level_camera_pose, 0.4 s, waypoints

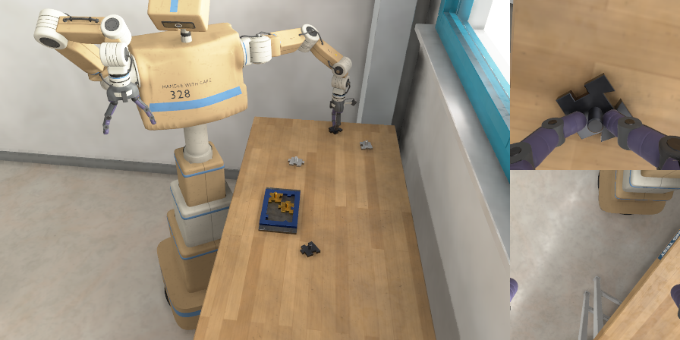R -402 749 1190, 0 100 0, 93 0 37, 126, tips 0 -74 146, 0 74 147. L 372 1158 1816, 0 100 0, 11 0 -99, 13, tips 0 15 146, 0 -15 146. Base. Camera 1186, -1 62 79, 100 1 0
R400687547500600500593500537126t500500500i500500500 L593789704500600500511500401013t500500500i500500500 B500500500

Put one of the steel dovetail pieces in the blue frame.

L593789704500600500511500401000t500480490i500527486
